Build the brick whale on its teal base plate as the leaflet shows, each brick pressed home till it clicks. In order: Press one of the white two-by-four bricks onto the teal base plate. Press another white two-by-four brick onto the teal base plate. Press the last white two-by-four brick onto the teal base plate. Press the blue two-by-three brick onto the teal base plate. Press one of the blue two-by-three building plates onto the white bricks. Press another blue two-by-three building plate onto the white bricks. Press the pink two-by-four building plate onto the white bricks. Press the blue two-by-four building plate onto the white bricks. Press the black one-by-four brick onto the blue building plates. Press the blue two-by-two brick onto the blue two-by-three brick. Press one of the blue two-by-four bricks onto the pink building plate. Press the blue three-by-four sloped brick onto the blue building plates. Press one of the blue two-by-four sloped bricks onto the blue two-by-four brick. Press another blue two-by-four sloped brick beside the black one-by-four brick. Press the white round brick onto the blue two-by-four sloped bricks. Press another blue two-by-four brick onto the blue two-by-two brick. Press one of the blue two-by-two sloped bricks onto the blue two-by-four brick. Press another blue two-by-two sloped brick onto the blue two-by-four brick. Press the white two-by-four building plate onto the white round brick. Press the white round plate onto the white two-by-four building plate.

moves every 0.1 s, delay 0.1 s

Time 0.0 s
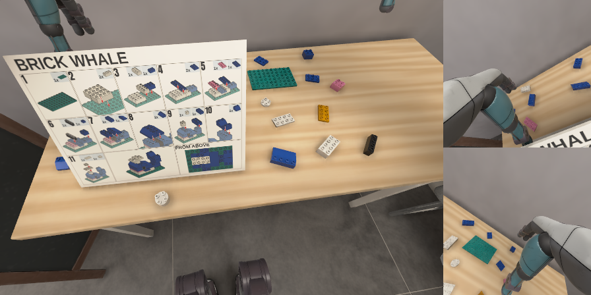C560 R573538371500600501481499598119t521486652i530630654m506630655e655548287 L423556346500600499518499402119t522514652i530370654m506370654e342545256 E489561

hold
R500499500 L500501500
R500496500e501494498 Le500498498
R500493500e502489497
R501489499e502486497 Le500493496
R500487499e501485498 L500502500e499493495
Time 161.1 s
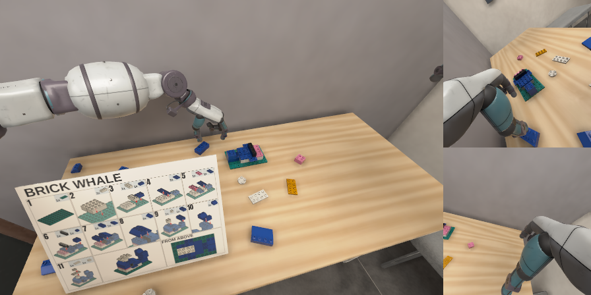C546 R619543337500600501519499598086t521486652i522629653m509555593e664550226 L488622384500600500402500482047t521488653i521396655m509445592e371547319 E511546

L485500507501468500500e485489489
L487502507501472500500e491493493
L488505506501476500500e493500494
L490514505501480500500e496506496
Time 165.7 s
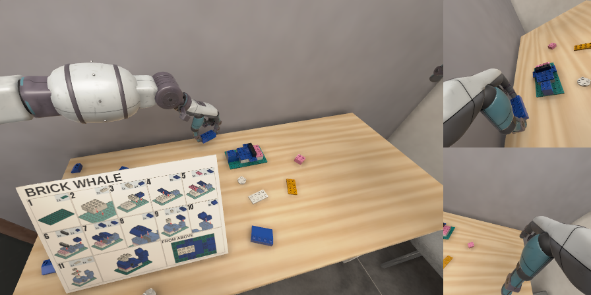C546 R619543337500600501519499598086t521486652i522629653m509555593e664550226 L486620387500600500416500445036t521480653i521403654m509446581e368542317 E511546

L533501497499535500500
L534501496499536500500m500499499e538514523
L534501496500536500500e543513524
L534500496500536500500e547513523
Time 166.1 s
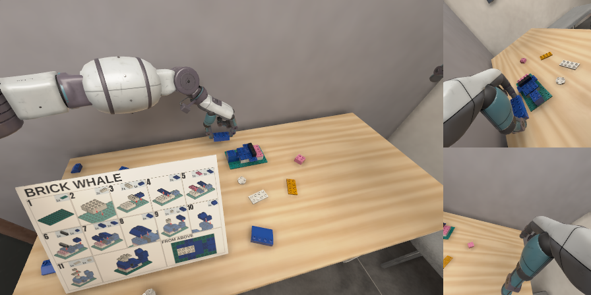C546 R619543337500600501519499598086t521486652i522629653m509555593e664550226 L500620385500600500400500494036t521480653i521403654m509445580e381546326 E511546

L533501496500536501500e551513522
L533501496500536501500e557509522
L533502495500536501500e560506520
L534501496500535501500e563503517
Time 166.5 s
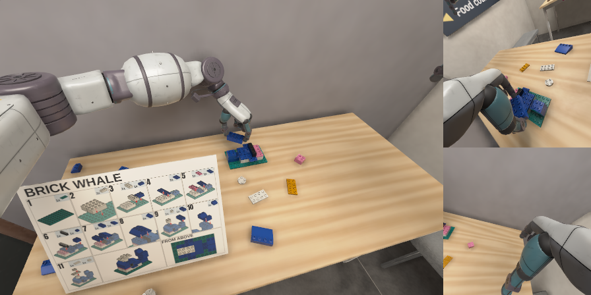C546 R619543337500600501519499598086t521486652i522629653m509555593e663550226 L513620384500600500409500541036t521480653i521403654m509444579e403551335 E511546

L532501496500534501500e565500515
L529501496500532501500
L526501497500528501500
L522502497501524501500
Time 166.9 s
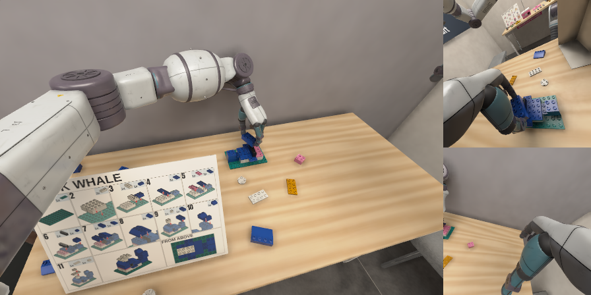C546 R619543337500600501519499598086t521486652i522629653m509555593e663550226 L528620381501600499446501584036t521480653i521403654m509444579e429552341 E511546

L517503498501519502500
L512508499501514502500
L509516499501510501500e523503499
L505521499501506501500e515505498
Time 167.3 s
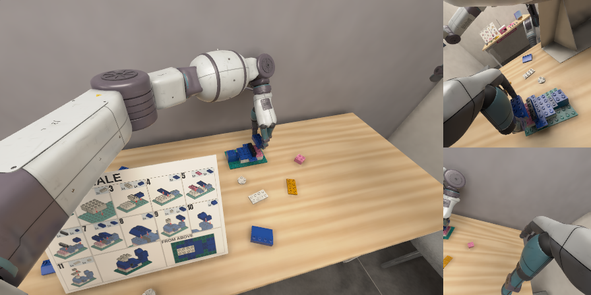C546 R619543337500600501519499598086t521486652i522629653m509555593e663550226 L536621381500600499473501596036t521480653i521403654m509444579e446553342 E511546

L502517500e508506498
L500511501e503505499
L500505500500500500500
L500502500
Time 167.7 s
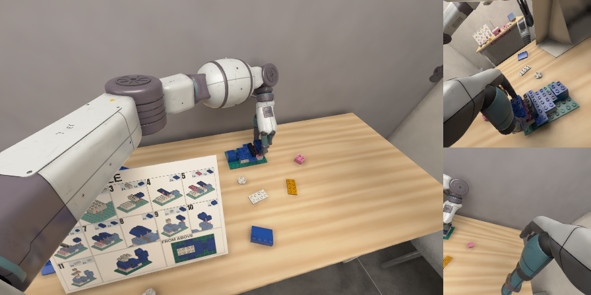C546 R619543337500600501519499598086t521486652i522629653m509555593e663550226 L537629380499600500478500598036t521480653i521403654m509444579e451556341 E511546

hold
L500500500
hold
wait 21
L498500500
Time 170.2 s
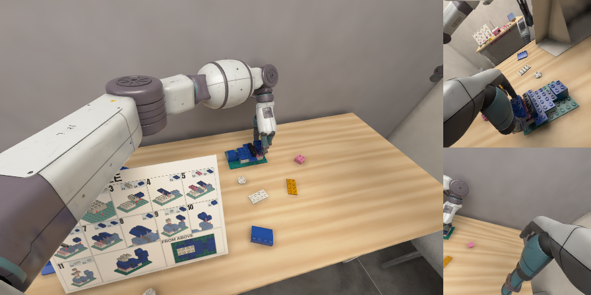C546 R619543337500600501519499598086t521486652i522629653m509555593e663550226 L537629380499600500478500598036t521480653i521403654m509444579e451556341 E511546

L496501500
L496501500
L497501500
L498501500
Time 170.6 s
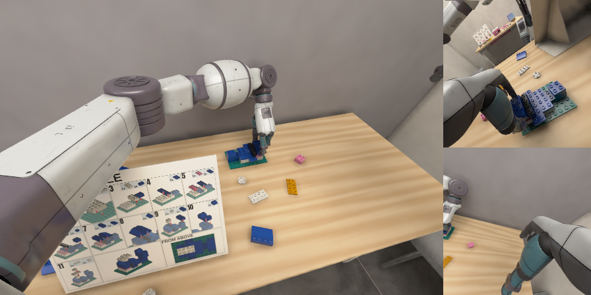C546 R619543337500600501519499598086t521486652i522629653m509555593e664550226 L536629380499600500478500598036t521480653i521403654m509444579e450556341 E511546

L499501500500500501500
L499502500
L500504500
L500504500
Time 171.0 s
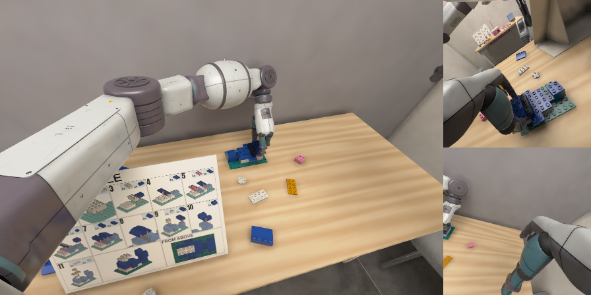C546 R619543337500600501519499598086t521486652i522629653m509555593e663550226 L535630380498600500478500598036t521480653i521403654m509444579e450556341 E511546

L500502500
hold
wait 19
L500506500
L500510500
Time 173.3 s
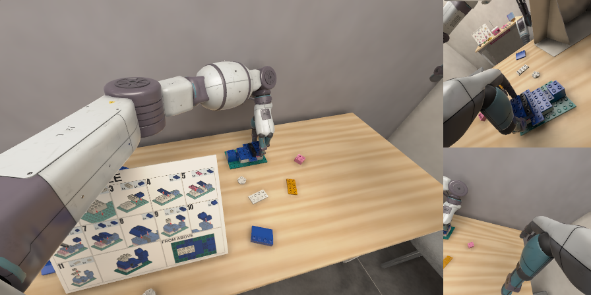C546 R619543337500600501519499598086t521486652i522629653m509555593e663550226 L535631380498600500478500598036t521480653i521403654m509444579e450557341 E511546

L500513500
L500515500
L500514500
L500513500
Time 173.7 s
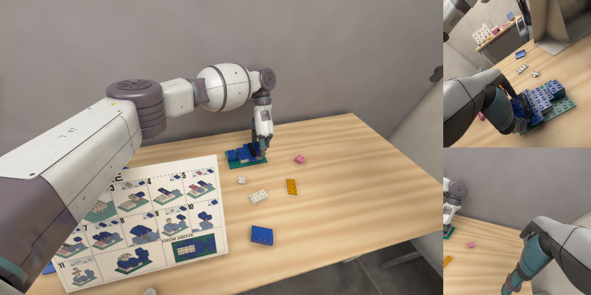C546 R619543337500600501519499598086t521486652i522629653m509555593e664550227 L536632381499600500478500598036t521480653i521403654m509444579e451558342 E511546

L500510500
L500507500
hold
hold
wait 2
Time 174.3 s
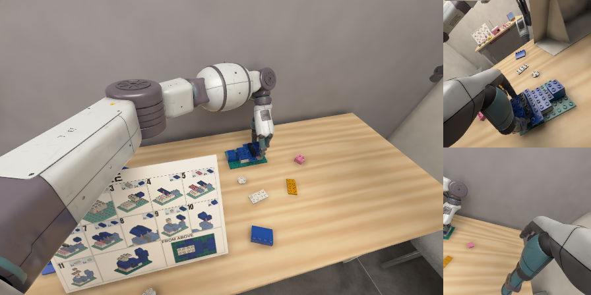C546 R619543337500600501519499598086t521486652i522629653m509555593e664550226 L536632381499600500478500598036t521480653i521403654m509444579e450558341 E511546

L500507500
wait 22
L500504500e500498500
L500500500t502478497i503522497
Lt501493499i501508499
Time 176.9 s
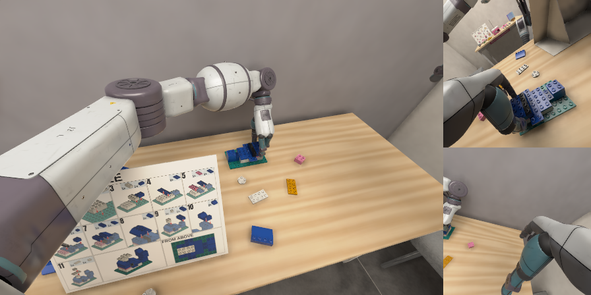C546 R619543337500600501519499598086t521486652i522629653m509555593e664550226 L535631381499600500478500598036t521480653i521403654m509444579e450557341 E511546

Lt500501500i500499500
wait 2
Lt500501500i500499500
Lt500502500i500498500
Lt500505500i500495500m500501504
L500500500m500500507
Lt500502500i500499500m500500507
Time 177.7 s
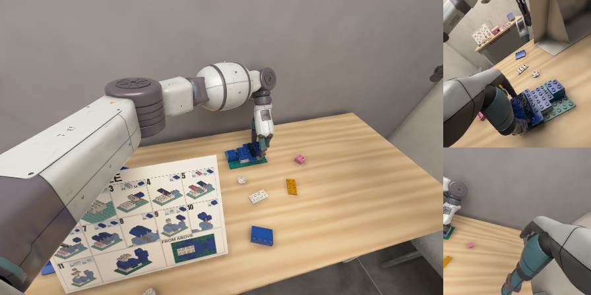C546 R619543337500600501519499598086t521486652i522629653m509555593e663550226 L535632380498600500478500598043t521485653i521399654m509444580e450557341 E511546

L500499500m500500507
L500493500m500501506
L499485500500499500500t500501500i500499500m500501505
L495477499500497500500m500501503
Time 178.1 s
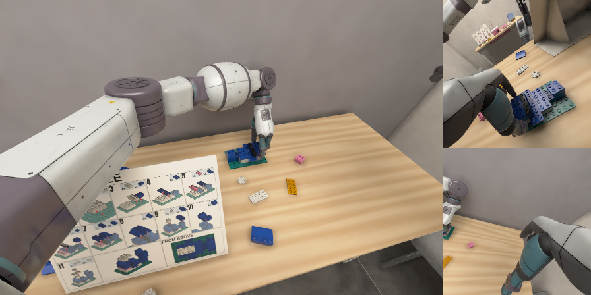C546 R619543337500600501519499598086t521486652i522629653m509555593e663550226 L535630380498600500478500598045t521487653i521397654m509445589e450557341 E511546

L488474496500494500500m500500502e474487503
L476481493500489499500e455491501
L464492489500483499500e438498497
L453498486499478499500e424501491
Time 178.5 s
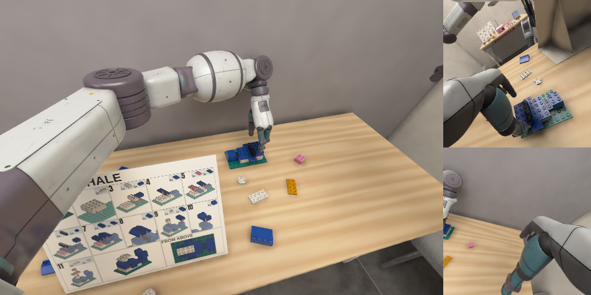C546 R619543337500600501519499598086t521486652i522629653m509555593e663550226 L530621379498600500469499595046t521488653i521396654m509446593e438552342 E511546

L446500483499475499500e415501483
L442501482499472499500e413500476
L441500481499471499500e414498469
L440500480499472499500e417497462
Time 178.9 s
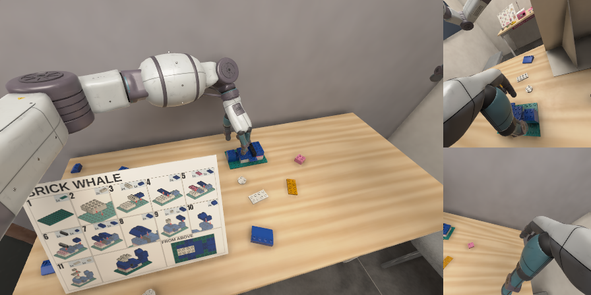C546 R619543337500600501519499598086t521486652i522629653m509555593e664550226 L512620373499600501442499581046t521488653i521396654m509445593e404551336 E511546

L441501480500472499500e422496457
L444500482500473499500e431494455
L449501483499476499500e442495456
L457504486499479499500e453494460
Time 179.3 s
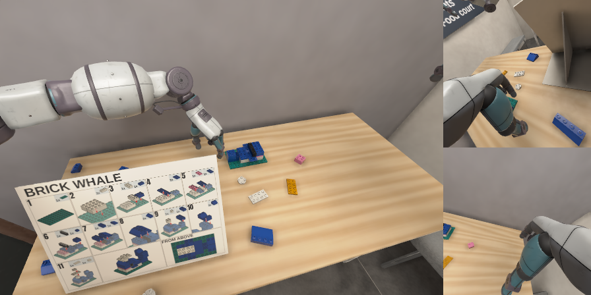C546 R619543337500600501519499598086t521486652i522629653m509555593e664550226 L484621364499600501411499546046t521488653i521396654m509445593e371549318 E511546

L463512488500482500500e463497465
L470519491500486500500e472499471
L477524493500489500500
L484521495500493500500
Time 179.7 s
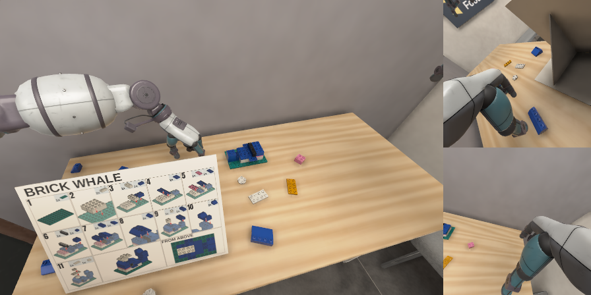C546 R619543337500600501519499598086t521486652i522629653m509555593e664550226 L469623359499600501402499522046t521488653i521396654m509445593e354547303 E511546

L490515496500496500500
L496507499
hold
hold
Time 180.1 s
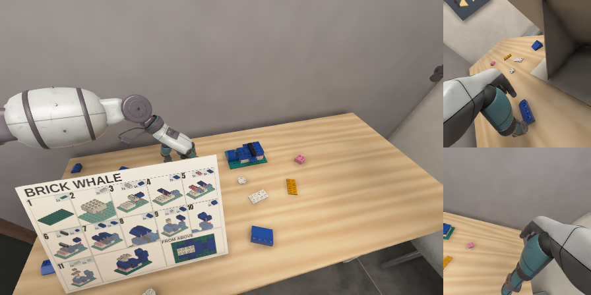C546 R619543337500600501519499598086t521486652i522629653m509555593e664550226 L463632357500600501401500512046t521488653i521396654m509445593e350549298 E511546

hold
hold
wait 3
R499501501500500501500
R495502502500500502500
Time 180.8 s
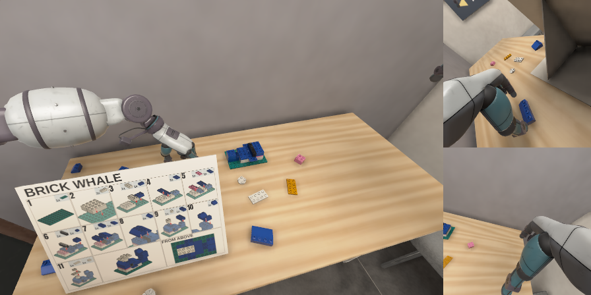C546 R619543337500600501519499598086t521486652i522629653m509555593e663550226 L463631357500600501401499512046t521488653i521396654m509445593e350549298 E511546

R491503503500500504500e501499498
R488504503501499506500e501498496
R485505504501499508500e501498496
R481508505500500511500e501499497
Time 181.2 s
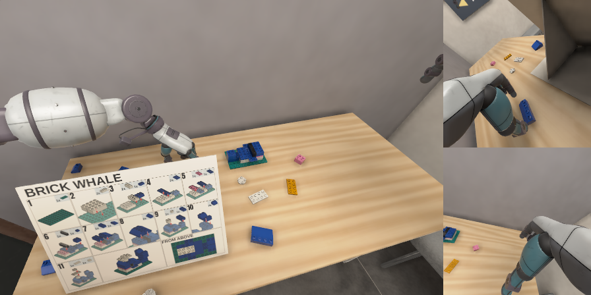C546 R616545338494600501518500598086t521486652i522629653m509555593e664550226 L463632357500600501401499512046t521488653i521396654m509445593e350549298 E511546

R477508505500500513500e501498497
R473508505500500516500e501497496
R470507505500501518500e501496495
R468507505499502520500e502496493
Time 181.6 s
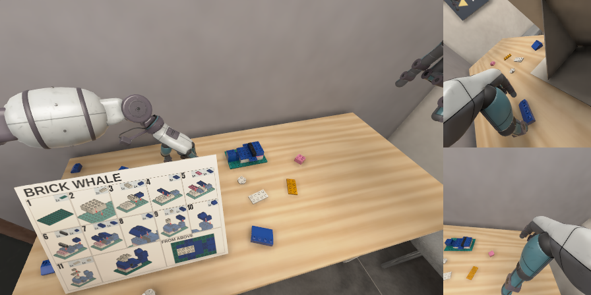C546 R605547340476597501518503598086t521486652i522629653m509555593e664549225 L463631357499600501401499512046t521488653i521396654m509445593e350549298 E511546

R467506504498503523500e502496492
R466504503497504526500e502496490
R466502503495505528500e502496491
R467500503494507530500e502496490
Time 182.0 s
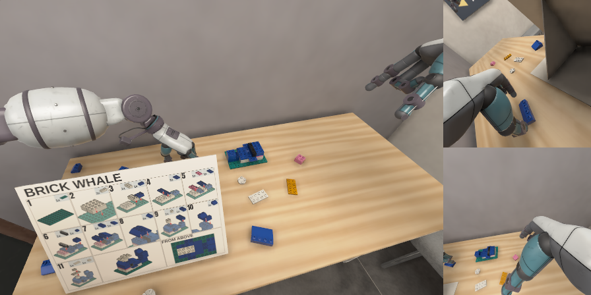C546 R589550342446584500519512597086t521486652i522629653m509555593e664547222 L463631357500600501401499512046t521488653i521396654m509445593e350549298 E511546

R469497505492509532500e502495491
R474494506490511534500e502495490
R479492508488513536500e502496489
R486490510487515538500e502495487
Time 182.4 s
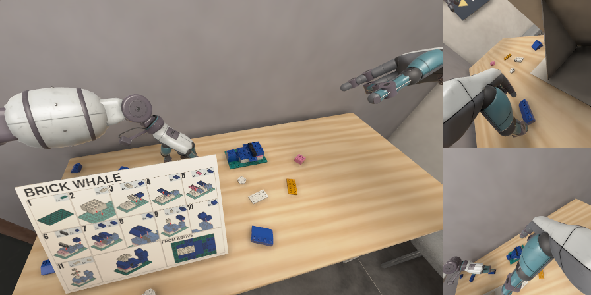C546 R573546344411546501520537591086t521486652i522629653m509555593e665545219 L463631357500600501401499512046t521488653i521396654m509445593e350549298 E511546

R493490513485517540500e502496487
R501491516482519542500e501496489
R509492519479520543500e501496490
R516493520477521544500e501495490
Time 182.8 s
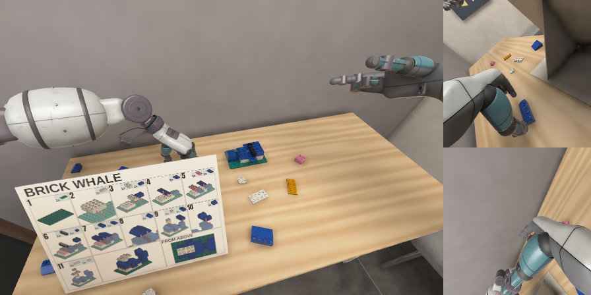C546 R571540351403491521509567574086t521486652i522629653m509555593e666544215 L463631357500600501401499512046t521488653i521396654m509445593e350549298 E511546

R520498520476520544500e501496492
R522502518475519544500e501496493
R521506516474518543500e500497497
R518510513473516542500e500498498
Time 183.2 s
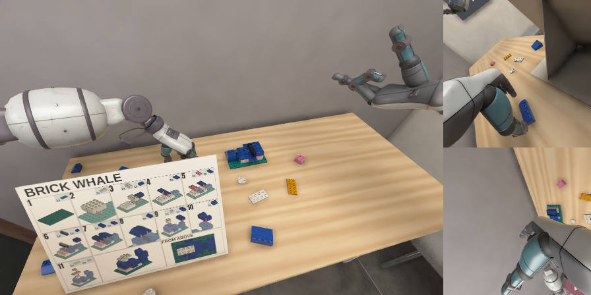C546 R581537361436449558474585546086t521486652i522629653m509555593e666542212 L463632357500600501401499512046t521488653i521396654m509445593e350549298 E511546

R515514511473514542500e500495501
R512519508473513541500
R510524505472513540500
R507529502472513539500
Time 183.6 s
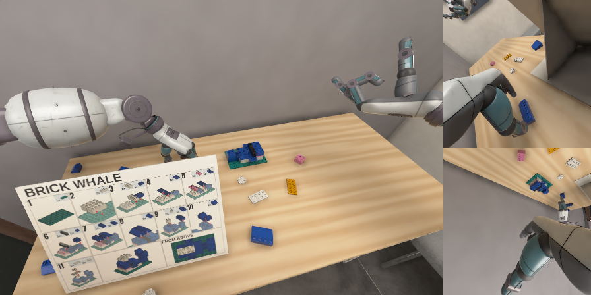C546 R589545367483454587431569523086t521486652i522629653m509555593e666541211 L463632357499600501401499512046t521488653i521396654m509445593e350549298 E511546

R504534498472513538500e501495501
R503539494471513537500
R501540490472514535500
R498542487472514533500
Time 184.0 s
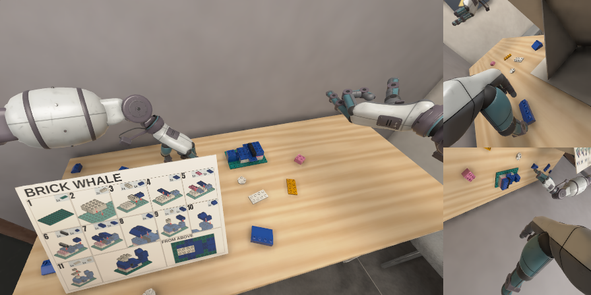C546 R593561366518495598406529518086t521486652i522629653m509555593e666540212 L463632357499600501401499512046t521488653i521396654m509445593e350549298 E511546

R494543483472514531500e500496503
R492541479472514529500e500493503
R491539476473515527500e501494501
R489538473473515525500e501496501
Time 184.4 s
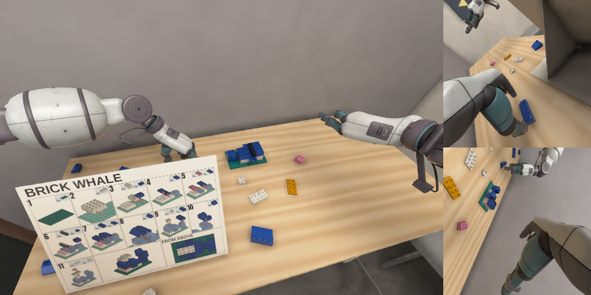C546 R591582357529545584406496534086t521486652i522629653m509555593e666539213 L463632357499600501401499512046t521488653i521396654m509445593e350549299 E511546

R488535471474514522500e500497502
R487532470475513520500e500498502
R487529469477513518500e500498501
R487524470478513516500e500496502
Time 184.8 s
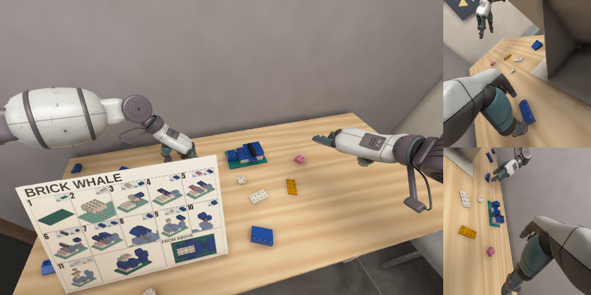C546 R586599343523581554420484557086t521486652i522629653m509555593e666537213 L463632357499600501401499512046t521488653i521396654m509445593e350549299 E511546

R488520471479512514500e500496502
R488518472481511513500e500496501
R489516474483510511500
R490511477485509509500
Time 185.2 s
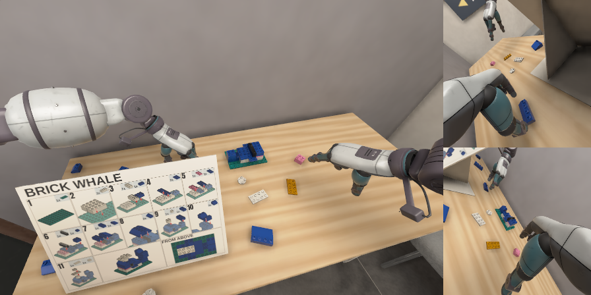C546 R580608329511596525435488575086t521486652i522629653m509555593e666536213 L463632357500600501401499512046t521488653i521396654m509445593e350549298 E511546

R491510479486508507500
R492507482488506506500
R494506486491505504500
R496504490493504503500e500497502
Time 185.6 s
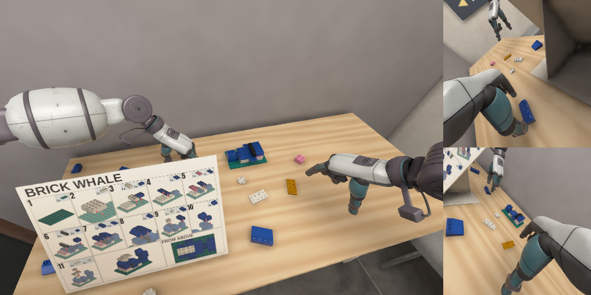C546 R576612320502600506444497583086t521486652i522629653m509555593e666537213 L463632357500600501401499512046t521488653i521396654m509445593e350549299 E511546

R497502493495502502500e500497502
R498501497498501501500e500499501
Re500498501
R500500500
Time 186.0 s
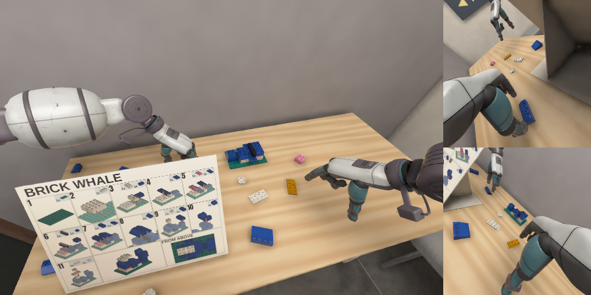C546 R574613317500600500447500585086t521486652i522629653m509555593e666536214 L463632357500600501401499512046t521488653i521396654m509445593e350549298 E511546

hold
hold
hold
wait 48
R495500498500497500500t500502501i500491502
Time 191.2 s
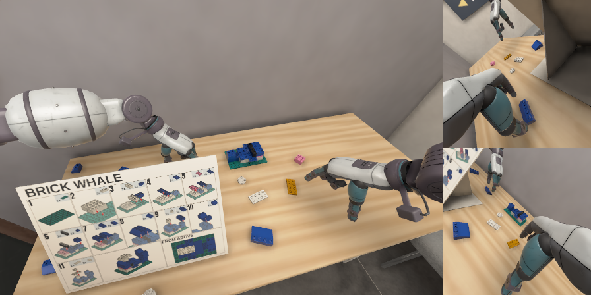C546 R574613317500600500447500585086t521486652i522629653m509555593e666535214 L463632357500600501401499512046t521488653i521396654m509445593e350549299 E511546

R488500494500494500500t500505501i500487502
R477500490500488500500t500508501i500486501
R466499485499482501500t500511501i500488500
R455499481499476501500t500512501i500495500
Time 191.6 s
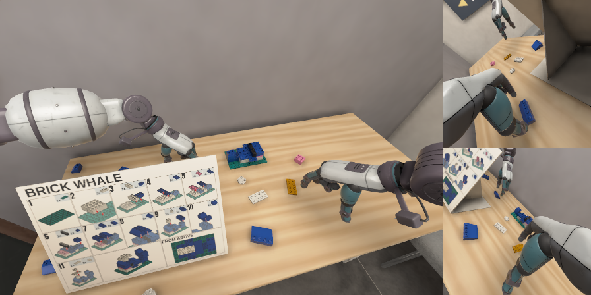C546 R567613314500600500436500577073t521492653i522615654m509555593e666536216 L463632357499600501401499512046t521488653i521396654m509445593e350549299 E511546

R449500478500474500500i500496500
R450503479500474500500t500505498e492497542
R454507480499476501500t500501499
R461515483499479501500t500503499
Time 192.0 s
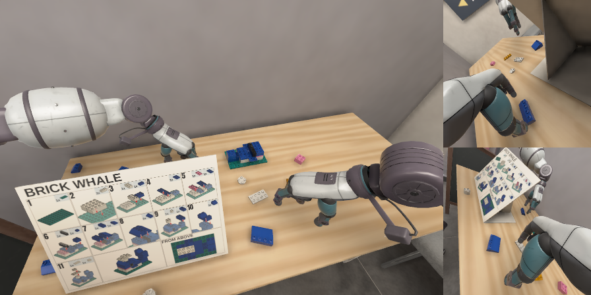C546 R546613305501600500412500548058t522503653i522609654m509555593e664535231 L463631357499600501401499512046t521488653i521396654m509445593e350549298 E511546

R467524485500482501500t500502500i500497500
R474529488500486501500t500506501i500494501m500500498
R480529491499489500500t500502500i499500500m500499500
R486523494499493500500m500500501e492508520
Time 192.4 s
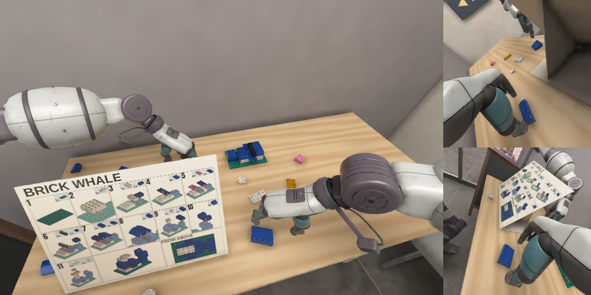C546 R533624299500600500403500525053t522507653i522605655m509555592e658538247 L463631357499600501401499512046t521488653i521396654m509445593e350549298 E511546

R491514496500496501500m500500501
R496506498i500501500
hold
R501500500500500500500
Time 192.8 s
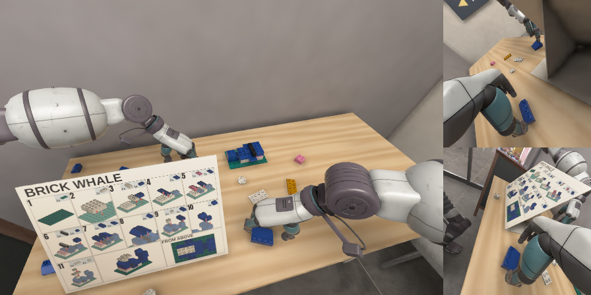C546 R530630297500600499402500519054t522507653i521608654m509554593e656542253 L463632357499600501401499512046t521488653i521396654m509445593e350549299 E511546

hold
R500500500
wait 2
R499504501
R497508503
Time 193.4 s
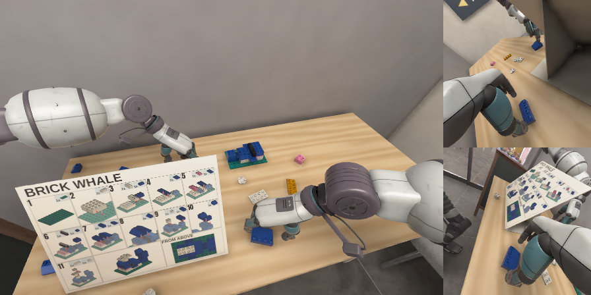C546 R530630297500600499402500519054t522507653i521608654m509554593e656542253 L463632357500600501401499512046t521488653i521396654m509445593e350549299 E511546

R496510503501500500500
R496511503
R498515501
R499519500
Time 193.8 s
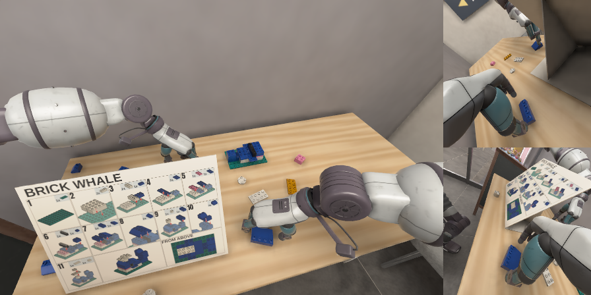C546 R529633298500600500402500519054t522507653i521608654m509554593e654544255 L463632357499600501401499512046t521488653i521396654m509445593e350549298 E511546

R500518500
R500513500e498504503
R500507500
R501505500500500499500
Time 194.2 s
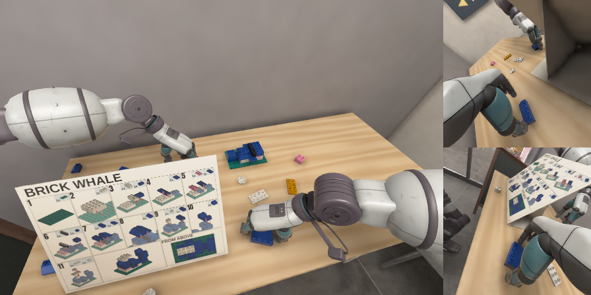C546 R528640299500600500402499519055t522507653i521608654m509554593e653547257 L463632357499600501401499512046t521488653i521396654m509445593e350549299 E511546

Rt499501500
Rt499501501
Rt499502501
R501501499
R501498499i501501500
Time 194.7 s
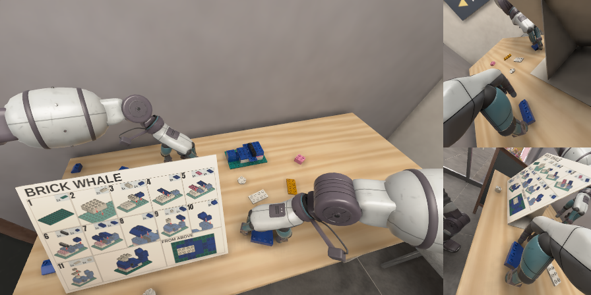C546 R528640299500600500402500519054t522507653i521608654m509554593e653547257 L463631357500600501401499512046t521488653i521396654m509445593e350549299 E511546

R501497500
Ri500498500
Rt500503499i499494500
hold
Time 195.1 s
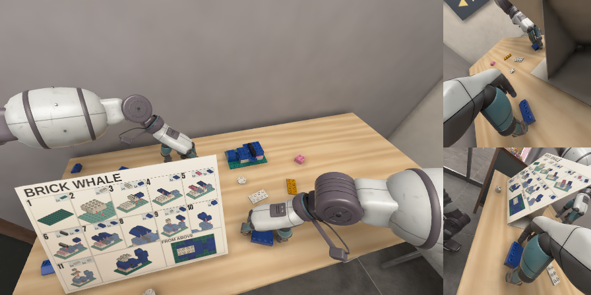C546 R528639299500600500402500519053t521508654i522609654m509554593e654547256 L463631357500600501401499512046t521488653i521396654m509445593e350549298 E511546

Rt500503500i500495500
Rt500505500i500495500
Rt500505500i500495500
Ri500495500
